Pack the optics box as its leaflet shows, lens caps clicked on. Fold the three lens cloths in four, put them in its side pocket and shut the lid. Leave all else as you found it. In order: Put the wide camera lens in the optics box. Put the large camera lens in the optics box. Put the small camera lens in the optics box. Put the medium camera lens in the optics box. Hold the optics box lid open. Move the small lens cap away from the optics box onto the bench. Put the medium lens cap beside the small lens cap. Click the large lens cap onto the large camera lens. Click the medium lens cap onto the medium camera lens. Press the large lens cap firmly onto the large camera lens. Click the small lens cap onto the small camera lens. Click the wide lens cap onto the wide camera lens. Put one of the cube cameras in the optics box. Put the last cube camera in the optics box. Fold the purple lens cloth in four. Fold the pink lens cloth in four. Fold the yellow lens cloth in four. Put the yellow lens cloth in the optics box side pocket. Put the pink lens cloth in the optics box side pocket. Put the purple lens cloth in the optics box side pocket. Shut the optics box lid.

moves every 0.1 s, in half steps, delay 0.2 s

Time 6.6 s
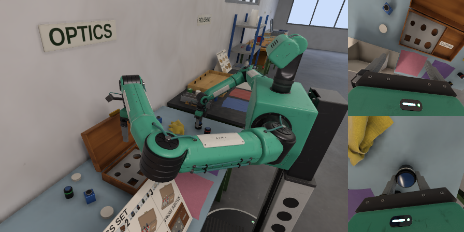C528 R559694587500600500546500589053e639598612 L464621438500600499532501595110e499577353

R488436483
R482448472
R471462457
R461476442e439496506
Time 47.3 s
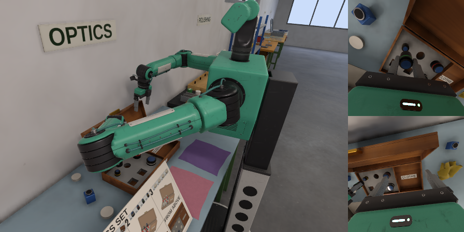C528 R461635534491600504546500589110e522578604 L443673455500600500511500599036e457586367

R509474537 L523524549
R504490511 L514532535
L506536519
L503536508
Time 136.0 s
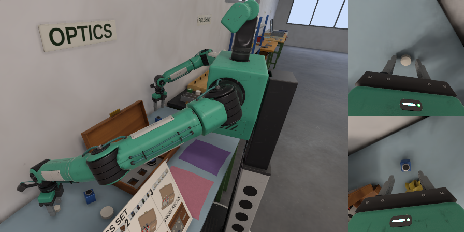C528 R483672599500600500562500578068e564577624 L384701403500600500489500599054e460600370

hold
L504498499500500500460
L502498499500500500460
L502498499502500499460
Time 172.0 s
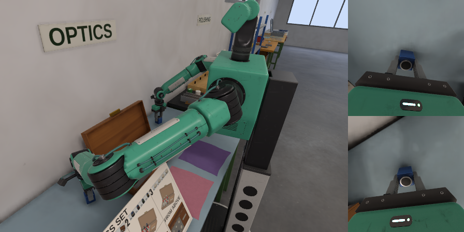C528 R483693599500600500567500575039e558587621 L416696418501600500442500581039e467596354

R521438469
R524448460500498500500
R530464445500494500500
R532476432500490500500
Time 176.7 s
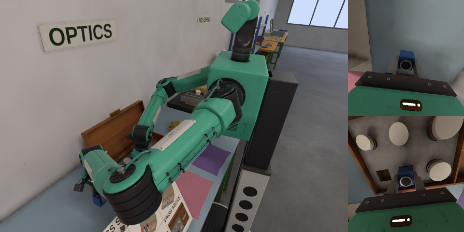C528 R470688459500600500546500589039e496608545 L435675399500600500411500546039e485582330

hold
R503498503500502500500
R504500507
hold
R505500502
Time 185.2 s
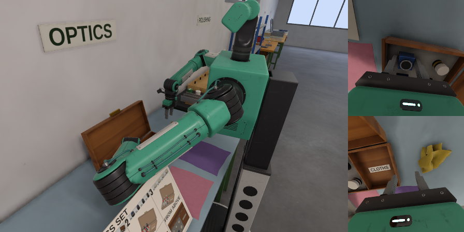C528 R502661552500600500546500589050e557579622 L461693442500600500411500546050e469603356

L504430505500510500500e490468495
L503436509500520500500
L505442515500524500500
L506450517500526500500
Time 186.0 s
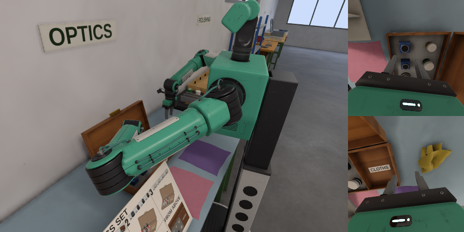C528 R502661552500600500546500589050e557579622 L462672446500600500425500566050e465594356

L507484521500536500500
L507484521500534500500
L509484520500534500500
L509486520500536500497
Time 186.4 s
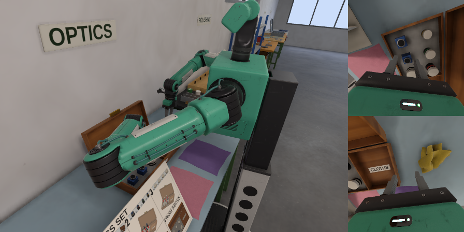C528 R502661552500600500546500589050e557579622 L463669451500600500446500584046e462592361

L506486519500536500500e485488524
L506484519500536500500e485486524
R501500497 L507484521500536500500e485488524
L509486520500534500497
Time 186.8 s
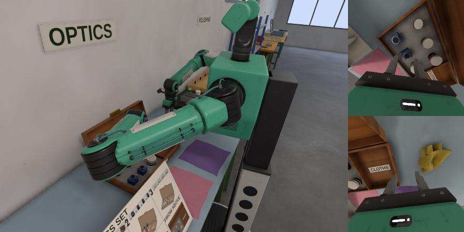C528 R502661552500600500546500589050e557579622 L464666456500600500471500596043e459590365

L509484520500534500500
L509484520500536500500
L507484521500536500500
R502498499 L507484521500536500497
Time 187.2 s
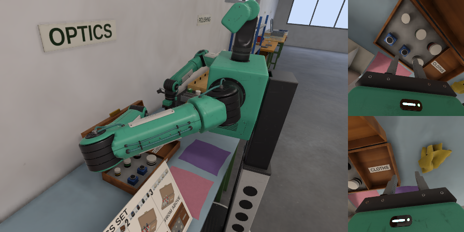C528 R502662552500600500546500589050e557579622 L466662460500600500497500600040e456588370

L509484520502536499500
L509486520502536499500
L506484519500534500500
L506484519500534500497
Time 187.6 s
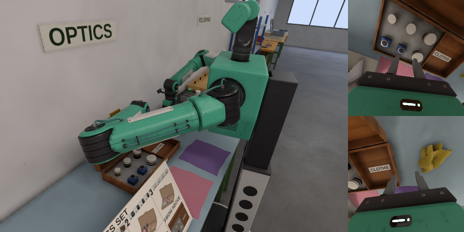C528 R502662552500600500546500589050e557579622 L467659465500600500526500597037e453586375

L509484520501536502500
L509484520501536502500
L508484518500536500500
L506486517500532500500
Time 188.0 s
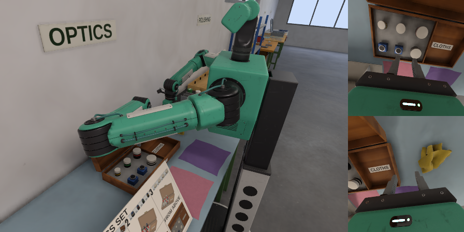C528 R502662552500600500546500589050e557579622 L468656470500600500551500586034e451584380

L504492511500520500500e494490515
Le498494505
hold
hold
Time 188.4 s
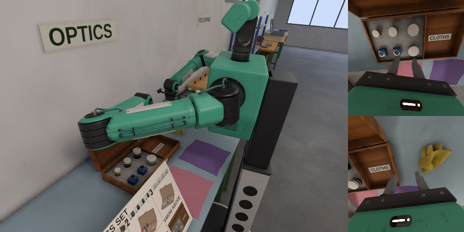C528 R502662552500600500546500589050e557579622 L469653474500600500569500573034e450582385

hold
hold
hold
L501498497
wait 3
B495497498
B485493495
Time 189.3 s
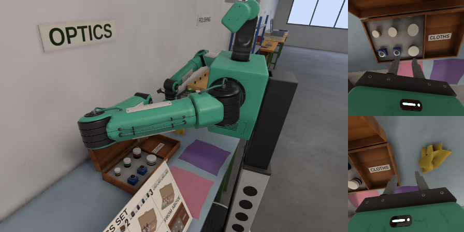C528 R502662552500600500546500589050e557579622 L469653474500600500569500573034e450581385

B473488491
L513494500 B464483488
B456479485
B449476483
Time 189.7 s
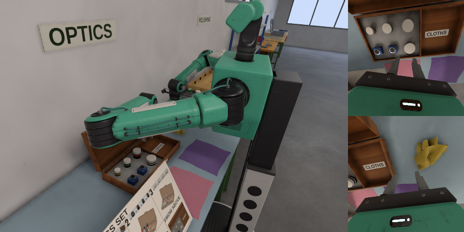C528 R512662555500600500548500588050e566579623 L478654477500600500570500571034e455581387

B445474481
B444474481
B443474481
B445475481
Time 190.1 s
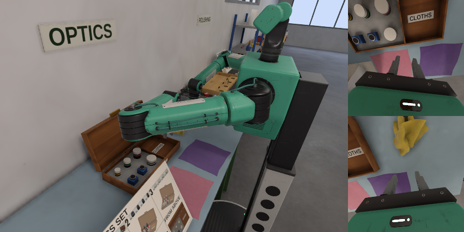C528 R544662561500600500553500585050e598579627 L505653485500600500574500567034e476581397

B449476482
B455479484
B463483488
B472487491
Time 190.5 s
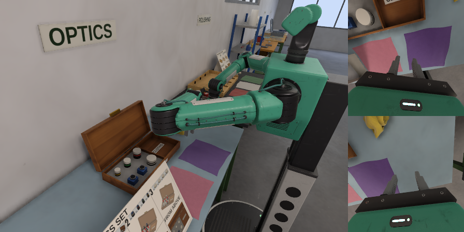C528 R576661566500600500557500582050e634579628 L533653492500600500578500563034e499582406

B483492494
B493497497
hold
hold
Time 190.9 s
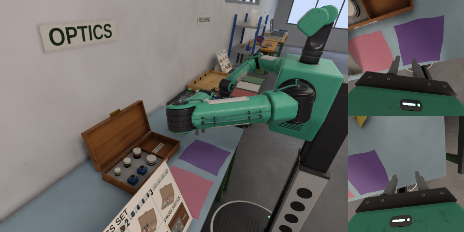C528 R590661567500600500559500580050e653579628 L545653495500600500579500561034e511582410

hold
hold
R492504489500486500497 L494514501500514500497
R473514478500474500500 L477534503500528500500
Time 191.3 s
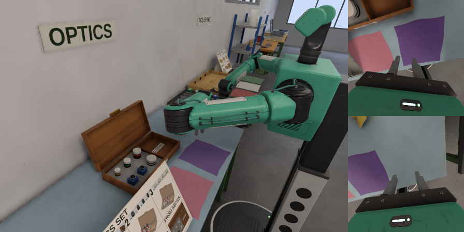C528 R589662567500600500559500580050e654579628 L544654495500600500579500561034e511582410

R462518475500468500500 L467544506500534500500
R465518476500468500497 L469542505500534500500
R469516476500470500500 L474540507503534501500
R469516476501470502500 L476540506503534501500
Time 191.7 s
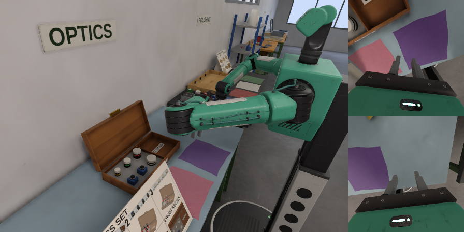C528 R583665563500600500543500590044e647581626 L539661496500600499590500544031e512583410

R469516476501468502500 L474540507500532500500
R467516477500468500496 L472538508500532500500
R466516478500470500500 L472540506501534502500
R467516477501470502500 L473540505501534502500
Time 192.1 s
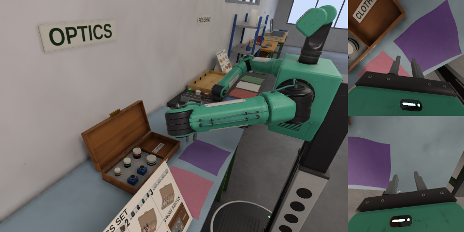C528 R576669558500600500520500598040e636583623 L533670498500600500598500519031e512586412

R470516477501468502500 L479540507500532500500e500502521
R468516478500468500496 L483540507500530500500e490454546
R468516478500470500500 L486540503501518502500e490442553
R468516478500470500500 L489540501501506502500e496472540
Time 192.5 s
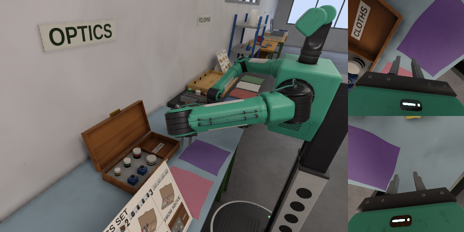C528 R568673553500600500496500600036e627585619 L527680499501600499600499494031e512588415

R469516476501468502500 L497542499e501502524
R468516474501468502495 L499538498e504518520
R469516476500470500500 L503524496e503514510
R468516478502470499500 Le501504506
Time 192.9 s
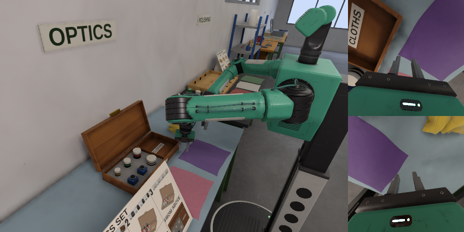C528 R561677549500600500472500596031e618586614 L525689500500600500599500488031e511581424

R472518481501468502500 L502498499
R477522483501470502500
R485530488500482500500
R491534491
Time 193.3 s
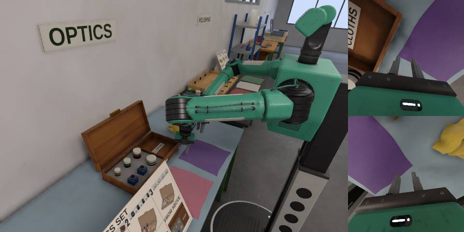C528 R554682544500600500450500586031e610588609 L525692499500600500599500488031e511582425

R495538496
R500538500
R503524501
hold
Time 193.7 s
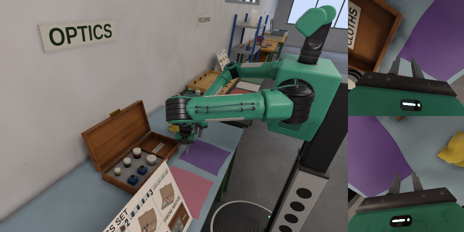C528 R552690543500600500445500584031e607592605 L525691499500600500599500488031e511582425

hold
hold
hold
R509526500 L504530498
R516552501 L506556499
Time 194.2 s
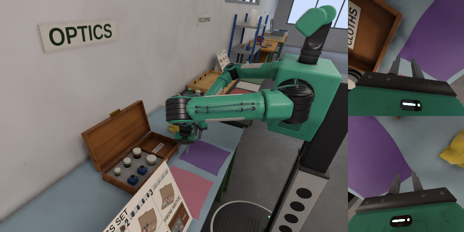C528 R552692543500600500446500584031e607594604 L525691499500600500599500488031e511582425

R513544500 L506548499
R504522500 L502522499
R502510499 L502510499
R502506499 L502506499e501502511
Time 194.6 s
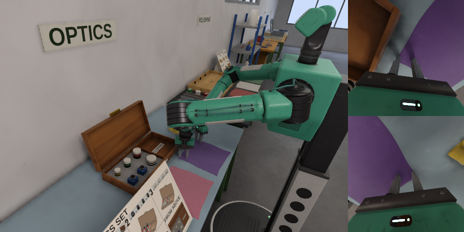C528 R554700543500600500446500584031e608599603 L526701499500600500599500488031e512588427

R502504499 L502504499
R503502501500500500497 L502502499500500500497
hold
hold
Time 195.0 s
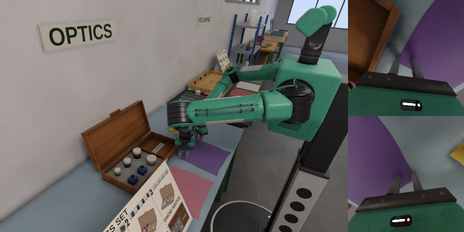C528 R554702543500600500446500584030e608600603 L526702499500600500599500488031e513588428

hold
R504502498500500500493 L504502498500500500493
R504502495500500500490 L506502499500500500490
R506502494500500500494 L510502497499500498495
R508502494500500500491 L510502497499500498491
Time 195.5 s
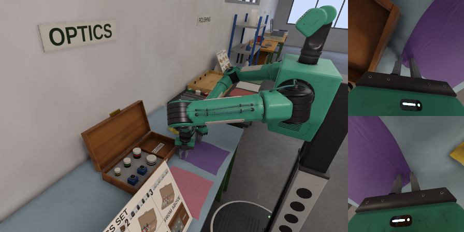C528 R554702543500600500446500584022e608600603 L526702499499600500599500488022e513588428

R508502494 L510502497500500500500
R508502494500500500497 L510502497500500500497
R506502494 L510502497
R506502494500500500495 L510502497500500500495
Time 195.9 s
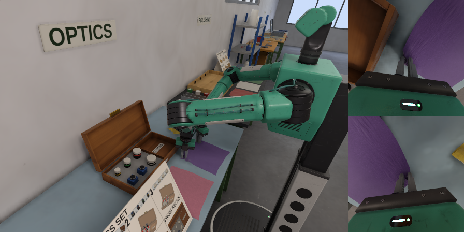C528 R554702542500600500446500584010e608600602 L527702499500600500599500488010e513588428

R508502494 L510502497
R506502494 L507502496
R505502497 L505502497
hold
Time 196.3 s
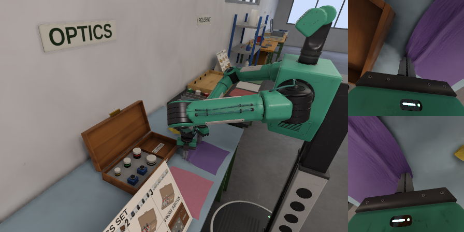C528 R555702541499600500446500584001e607600602 L529702499500600500599500488002e513589428

hold
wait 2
R511486494501500502500 L510488493501502502500
R519472490502500504500e499482507 L519472488502502504500
R522464486503500505500 L522464486503500505500
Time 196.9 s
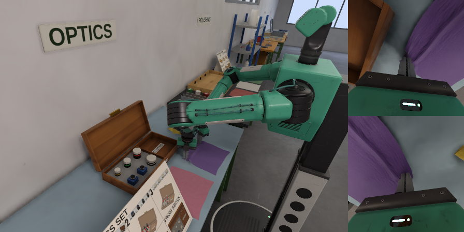C528 R556701540499600500446500584001e607600602 L529701499500600500599500488002e513589428

R522464486504500507500 L524464485504500507500
R526466484504500507500 L524466485504500507500
R527468483504500507500 L526466484504500507500
R529468482505500509500 L529468482505500509500
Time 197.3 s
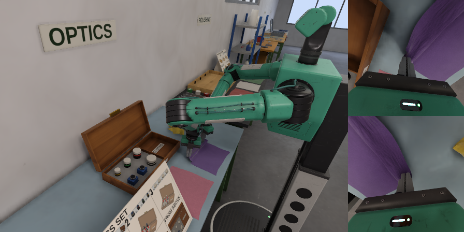C528 R560694537495600502446495584001e608596604 L534694496495600503599505488002e512584425

R531468481505500509500 L532468479503500510500
R534472478505500509500 L534472478503500510500
R534478478506500511500 L534476478506500511500
R535482477507500510500 L534482480506500511500
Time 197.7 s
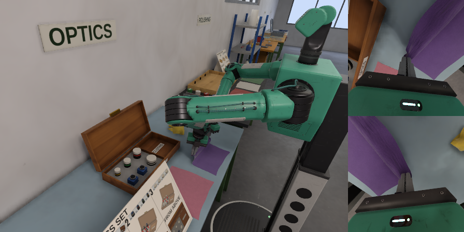C528 R566687533488599506446489584001e610594606 L540687492488599506599512488002e511581421

R537488476507500510500 L536488479506500511500
R535494477506500511500 L535496477506500511500
R533500480505500509500 L534500478506500511500
R521500489503500505500 L520500487
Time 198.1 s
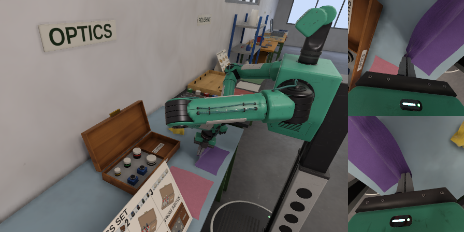C528 R574684529480597510448480583001e609596606 L548684488481598510597521489002e511582418

R509500495
hold
hold
hold
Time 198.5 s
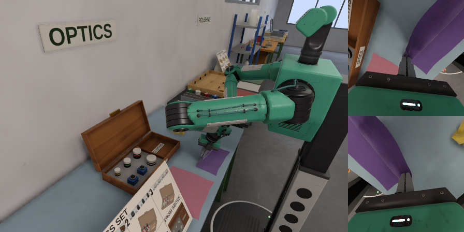C528 R577684526477596512448477583001e609598604 L551684485477597512596524489002e511585418

hold
R512504493504500507500 L513504491502500508500
R524508485507500514500 L524508485506500515500
R527510483508500516500 L527510483509500518500
R527512483508500516500 L526512484509500518500
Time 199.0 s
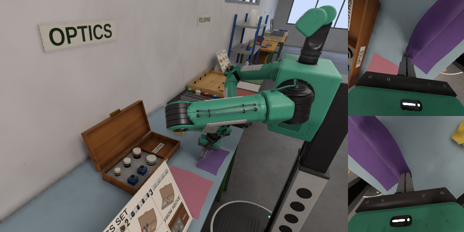C528 R578685526475596513449475582001e609599604 L552684485475596513596526489002e512586418

R526516484509500518500 L526516484508500516500
R527520483509500518500 L527520483508500516500e511536521
R527522483508500516500e490534469 L528522485508498516500e506500580
R526524482507500514500e441494448 L527522488506498515500e510460651
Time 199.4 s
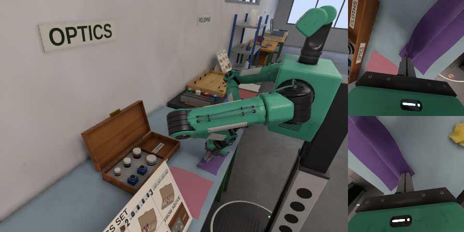C528 R584688523463591519453464580001e608607599 L557687481463591519592539491002e514595420

R526526484507500514500e396458415 L514514493503500510500e512460625
R523526488509500513500e397458399 L503504496500500504500e506480551
R513516491507500510500e441480431
R506504494e481492476
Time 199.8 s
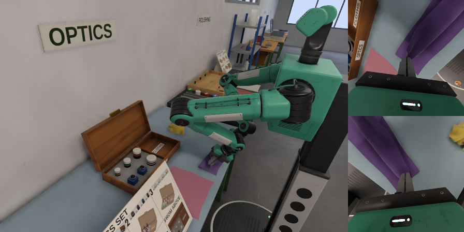C528 R590693519452585524457454578001e596607587 L562692479454586524587548494002e516591442

hold
hold
L503500501
hold
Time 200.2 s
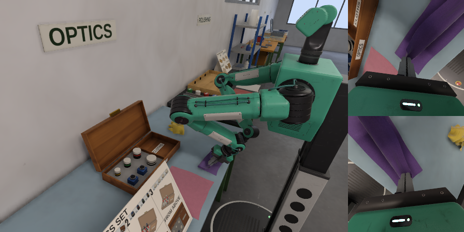C528 R591695518449581527460449576001e588605577 L562692479454586523587549494002e516591443

hold
R489480506495500491500 L489480506495500491500e484476461
R480460513491500482500 L478462514491500482500e474460425
R475454518490500481500 L472456519490500481500e478464415
